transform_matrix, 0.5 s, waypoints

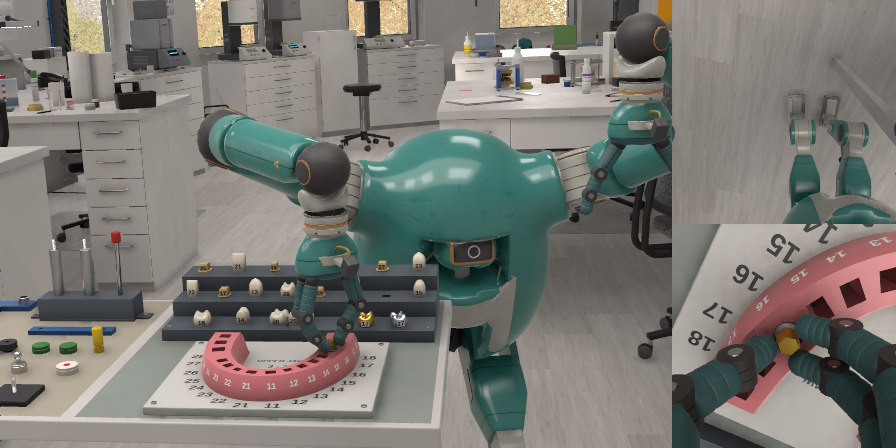R 598 -257 63, 0 0 -100, 44 -90 0, 8, tips 0 -13 145, 12 15 147, -12 10 146. L 499 199 208, 0 0 -100, 0 -100 0, 126, tips 0 75 145, 12 -74 147, -12 -74 147. Base. Camera 1867 -270 510, -97 2 -22, 3 100 -4
right matrix: 0.898 0.441 -0.001 0.598 0.441 -0.898 -0.003 -0.257 -0.002 0.002 -1.000 0.063; gripper: 0.008; thumb: 0.000 -0.013 0.145; index: 0.012 0.015 0.147; middle: -0.012 0.010 0.146
left matrix: 1.000 -0.001 0.000 0.499 -0.001 -1.000 -0.002 0.199 0.000 0.002 -1.000 0.208; gripper: 0.126; thumb: 0.000 0.075 0.145; index: 0.012 -0.074 0.147; middle: -0.012 -0.074 0.147
base: 0.000 0.000 0.000

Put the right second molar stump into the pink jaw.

right matrix: 0.896 0.444 -0.003 0.595 0.444 -0.896 -0.006 -0.256 -0.006 0.004 -1.000 0.072; gripper: 0.022; thumb: 0.000 -0.020 0.145; index: 0.012 0.019 0.147; middle: -0.012 0.019 0.146
left matrix: 1.000 0.002 0.001 0.500 0.002 -1.000 -0.001 0.199 0.001 0.001 -1.000 0.208
